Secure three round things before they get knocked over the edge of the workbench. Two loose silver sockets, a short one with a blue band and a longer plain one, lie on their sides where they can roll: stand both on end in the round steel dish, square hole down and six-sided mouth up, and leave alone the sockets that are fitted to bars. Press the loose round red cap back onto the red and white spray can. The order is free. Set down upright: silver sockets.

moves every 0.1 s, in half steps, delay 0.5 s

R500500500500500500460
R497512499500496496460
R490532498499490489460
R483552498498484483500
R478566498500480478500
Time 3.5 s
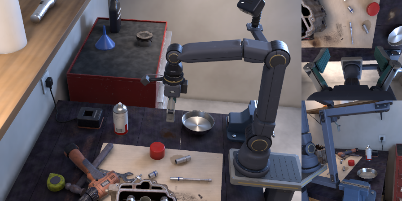C538 R521701495500600500513500599096e594638483

R477572499501478477460
R477572499501478477460
R474572498501478477460
R475572500503478476500
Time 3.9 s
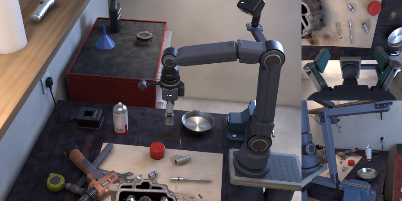C538 R518708495508600499506500600093e587638484

R477572499503478476500
R478572498506476477500
R481572499507476478500
R482574500507478478500
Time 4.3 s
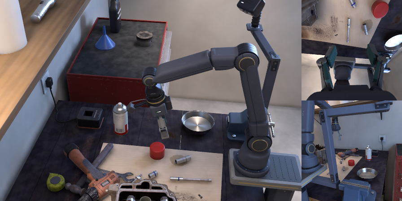C538 R514722495524597502491500600064e573641486

R484574499509478477500
R487574500509478479500
R488574499511478478500
R491576500511478478500
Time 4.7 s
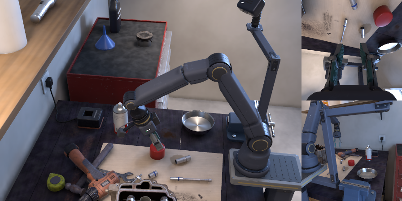C538 R509738494541590512473500596037e553650486

R494566501510480484500
R496550502509484486500
R499530503505490493500
R500512500502496499500
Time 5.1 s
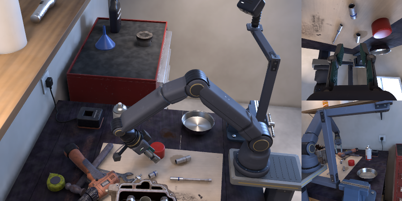C538 R505755494553581525457500590037e537663483

hold
hold
R500502500
R500520500
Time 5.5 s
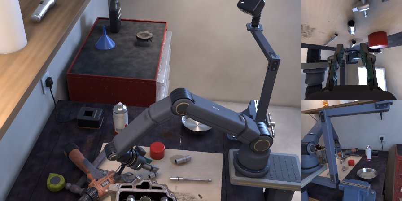C538 R504768495559571539445501583037e526678478

R500538500
R498542501
R500538500
R501526502
R500514500500500500475
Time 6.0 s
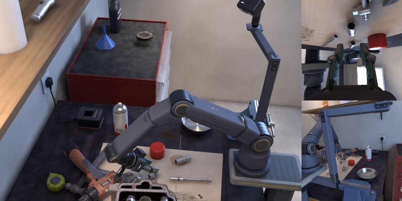C538 R504769495559571539444500583037e526679478

R500508500
R500504500
hold
R500500500
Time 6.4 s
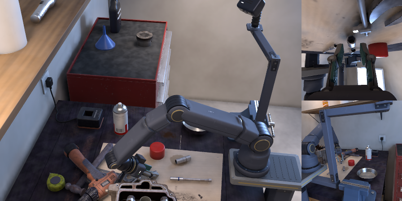C538 R504778495559571539444500583037e523685477

hold
hold
hold
hold
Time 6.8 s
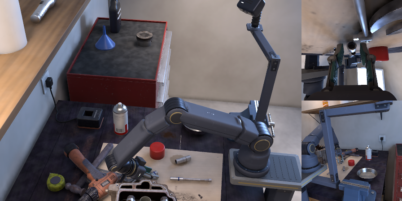C538 R504780495559571539444500583037e522686477

R500480500499500503500
R501458502497500506490
R509444518489500517500
R523442535482500525500
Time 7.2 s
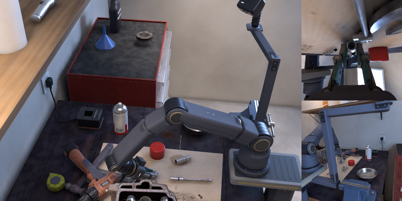C538 R504780495559571539444500583020e522686477

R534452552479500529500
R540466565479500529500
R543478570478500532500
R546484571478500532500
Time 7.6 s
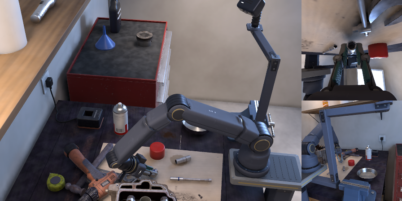C538 R504775495557573539444500583019e524681478

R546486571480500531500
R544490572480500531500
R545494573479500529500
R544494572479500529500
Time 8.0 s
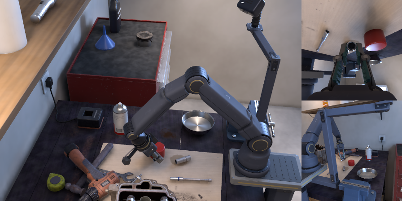C538 R512764508536590524444500583019e545657492

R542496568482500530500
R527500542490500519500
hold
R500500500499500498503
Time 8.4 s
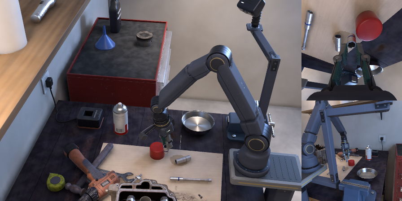C538 R521762522515598511444500583009e558649500

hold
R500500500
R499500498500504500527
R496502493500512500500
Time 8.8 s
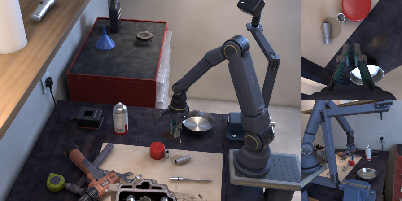C538 R529761535496600498445499583009e571647510

R493502486502520499500
R488502481502528499500
R487500480499532498500
R489500479499534498500
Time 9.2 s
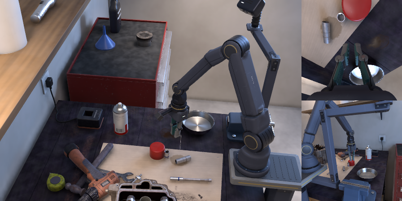C538 R529761535496600497445500583012e571647510

R487500480502534499500
R487500480502534499500
R489502479501534497500
R489504479499534498500
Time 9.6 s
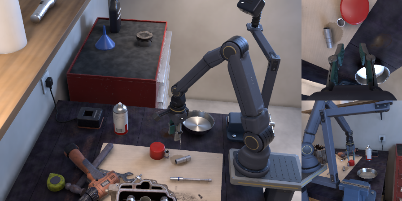C538 R528762533496600499457500591038e569647508

R488508481499532498500
R488512481499532498500
R489514483499534498500
R494518488501534497500
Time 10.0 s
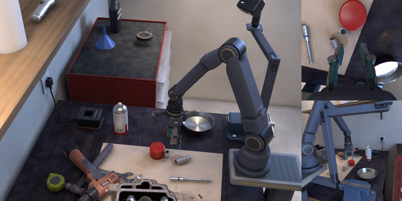C538 R525762527497600500486500599037e566646503

R495520491502530499500
R498518496500524500500
R500510500500516500500
R500504500500508500500
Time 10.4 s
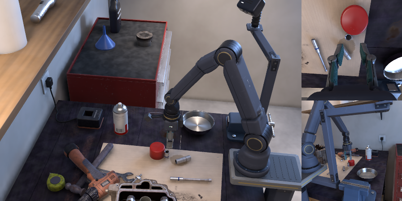C538 R522763523499600500508500600037e563647501

hold
hold
R500522500
R500542500
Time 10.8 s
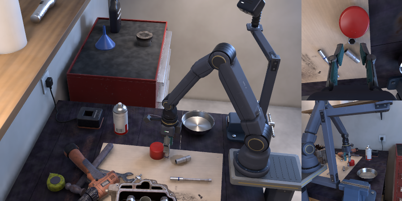C538 R521768522500600500533500595037e558649500

R500544500
R500536500
R500524500
R500514500498500501475
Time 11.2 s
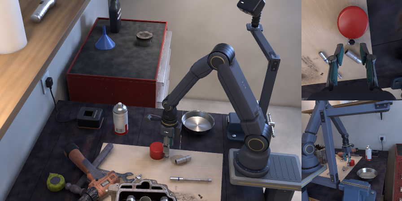C538 R521768521500600500535500594037e558650500

R498508501
hold
R500502500
hold
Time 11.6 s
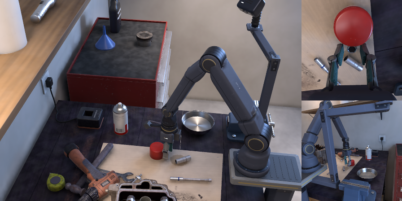C538 R521777521500600500535500594037e551654503

hold
hold
hold
hold
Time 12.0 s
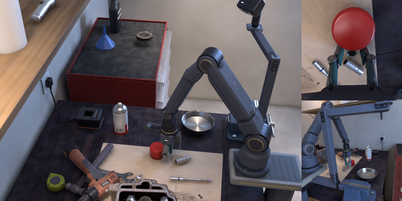C538 R521779522500600499535501594037e550656505

R500480500502498499500
R502458504502498499490
R517450525500494500500
R533452550499490498500
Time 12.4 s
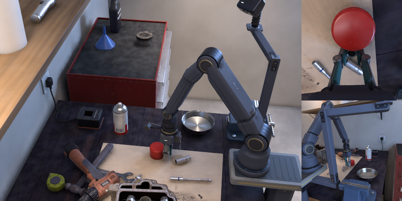C538 R521779522500600499535501594020e550656505

R546466571499488498500
R553480581500488500500
R558490585500488500500
R559496587502488499500
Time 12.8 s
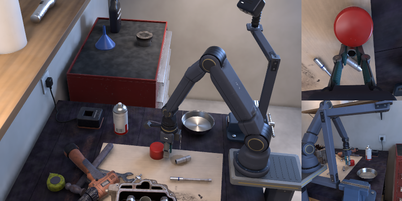C538 R521775522500600500534500594020e553653503

R556502586502488499500
R556506586502488499500
R557510583502488499500
R555516580500488500500
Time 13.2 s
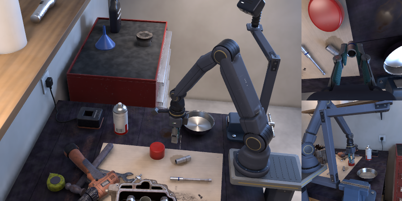C538 R533767539500600499524501597020e565649510

R542522564500490500500
R527524542502494499500e494520528
R513516520e487512509
hold
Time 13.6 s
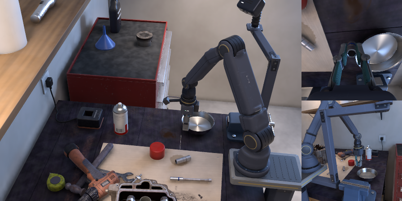C538 R546767558500600500515500599020e571652521

hold
hold
R500510500
R500520500499500503500
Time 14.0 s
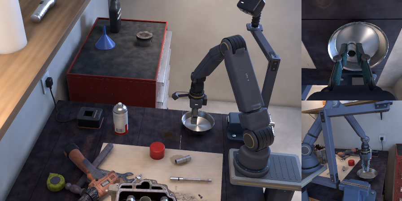C538 R554771570500600500509500600020e572656528

R500520500
R500516500
R502510499e487506500
R500506500500500500517
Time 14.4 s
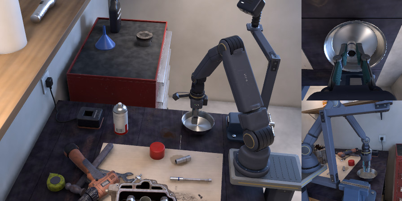C538 R554772570500600500509500600020e571656528

hold
R500502500
hold
hold
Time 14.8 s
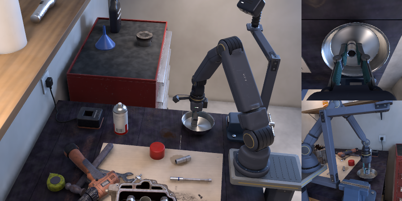C538 R554776570499600500509500600020e571658531

hold
hold
hold
hold
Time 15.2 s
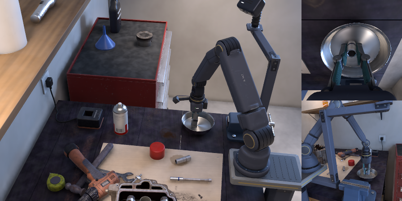C538 R554777570499600500509500600020e569659530

hold
R500478500
R499458498501498497500
R495448482500492487500
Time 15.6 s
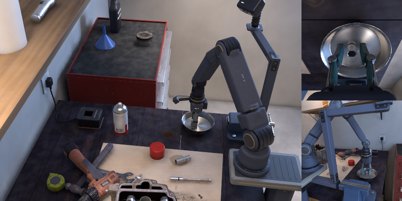C538 R554777570499600500509500600037e569659531

R490446464499484476500
R481458442500482470500
R476476424501482468500
R473490417501480468500
R472496415501480468500
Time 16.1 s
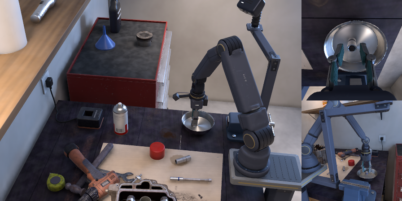C538 R554771570501600500507500600037e570656528

R472498415503480467500
R472500415506482468500
R473504417507482469500
R471508418507480469500
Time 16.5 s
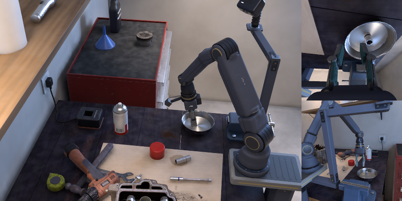C538 R550763556523597502493499600037e563652514

R471512418507480469500
R473518422508482471500
R479524439509486477500
R487524462505490484500
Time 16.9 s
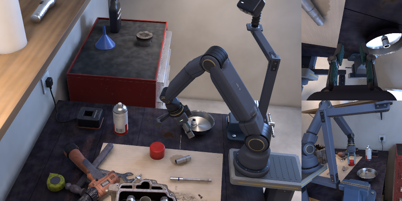C538 R542763534548587513476499597037e550654499

R493516481503494492500
hold
hold
hold
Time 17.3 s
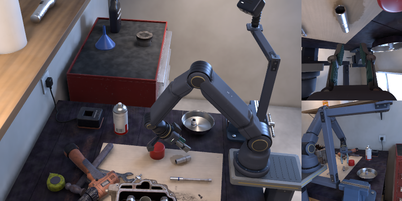C538 R537766519562575525464499593037e541660490

R500520500497502499500
R500540500
R501544502
R500538500
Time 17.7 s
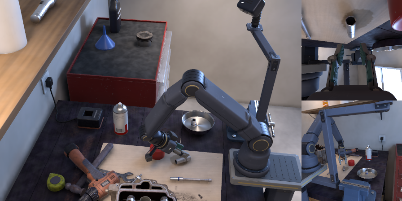C538 R536769516565571529460499592037e535665486

R498526501
R498516501498500501476
R500508500
R500504500
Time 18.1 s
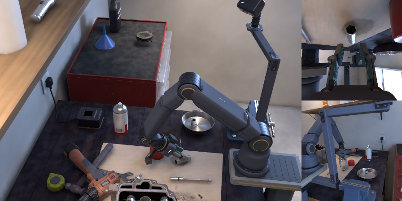C538 R536776516566570527461500592037e532670487

hold
R500500500
hold
hold
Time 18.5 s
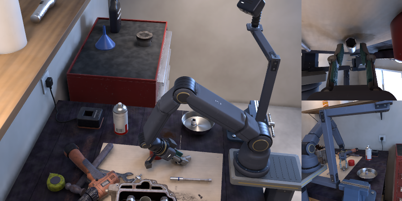C538 R536780516565571527461501592036e529673488

hold
hold
R500480500499500503490
R500460500499500507500
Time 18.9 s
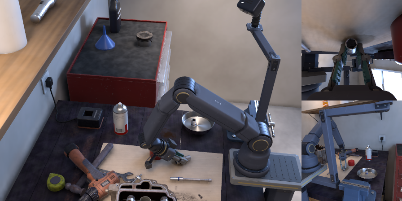C538 R536780516565571527461501592021e529673488

R503446505495498516500
R504438512489494526500
R508438523487494532500
R516444535486496530500
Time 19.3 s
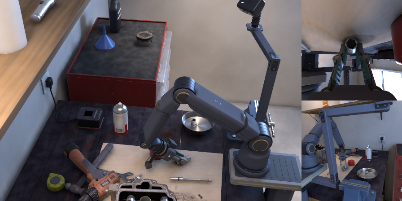C538 R536778516565572527461501592020e531671488

R520454543485494528500
R521462550486494530500
R524470555484494531500
R526476559483494529500
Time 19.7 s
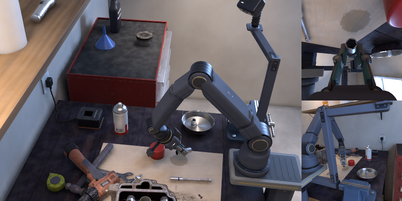C538 R536767518552582524458500591020e541660489

R527480560483494529500
R527484560483494529500
R527488560483494529500
R528492562483494529500
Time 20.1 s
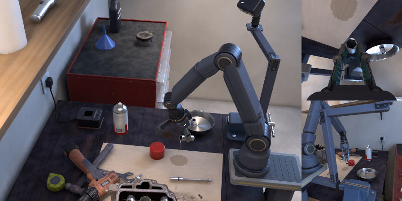C538 R541757528530594516455500589020e562646494

R528496562483494529500
R528498562483492529500
R528502562483492529500e508520559
R528506562483494529500e498528566
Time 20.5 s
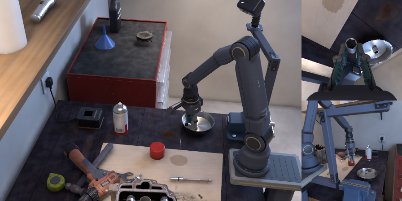C538 R548753543504600502451500587020e577642501

R527512560482494530500e496538574
R529516559482494530500e496548583
R528522558483494529500e495558586
R524528555483494527500e489570587
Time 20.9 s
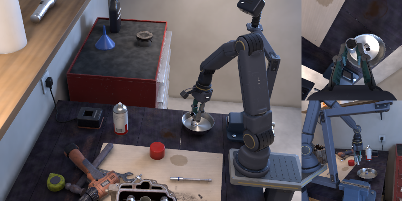C538 R553752555484598490447500585020e581644510

R520538548481494528500e483586588
R518546538480494526500e480598583
R510544524484496522500e483586563
R505538509490496514500e487566540
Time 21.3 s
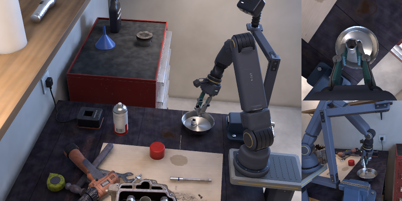C538 R559755569463589475443500582020e580652526

R501522502495498507500e492536520
R500506500
hold
hold
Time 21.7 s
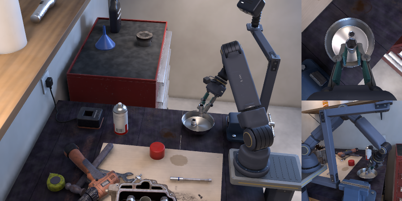C538 R564764579447575460440500580020e577671545

R500508500498500501500
R498518501e491520509
R498520501498500501500e484524508
R500514500e487518505
R500508500e488512504
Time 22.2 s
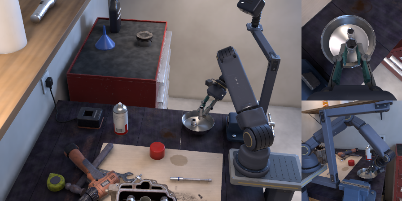C538 R564768580444571457439499579020e575680551

R500506500500500500517e489510501
Re489510501
hold
hold
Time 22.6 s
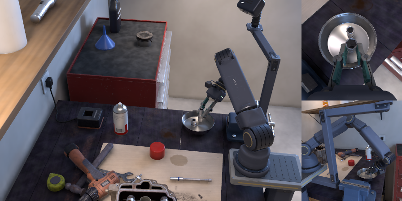C538 R564771580444570456439500579020e573684552

hold
hold
hold
hold
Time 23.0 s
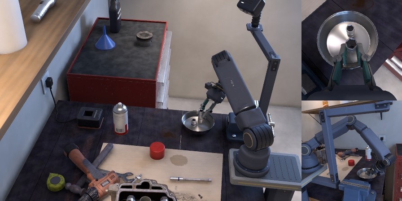C538 R564772580444570456439500579020e571685552

hold
hold
R505484504e489502497
R511464508501498497500e482496491
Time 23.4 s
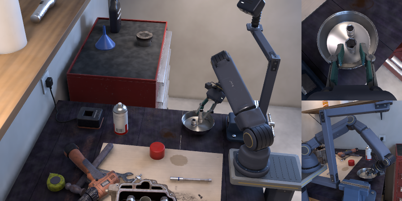C538 R564772580444570456439500579038e571686552

R512448510503494494500e487480484
R507440505507490492540e490464476
R481452476511486487540e464448453
R450470447516482483540
R434484435518480482540
